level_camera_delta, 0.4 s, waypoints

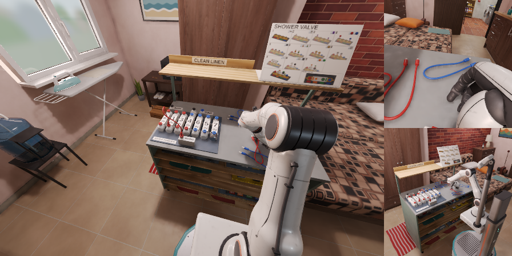R 488 652 574, 24 90 37, 88 -4 -47, 44, tips 19 21 175, 21 111 175, 9 62 105, -14 57 94, -30 55 84. Base. Head 14 43. Camera 1541, 0 69 73, 100 0 0

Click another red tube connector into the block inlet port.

R500507500500500500499t501500500i500500500m500501500r500500500l500500500 B500500500
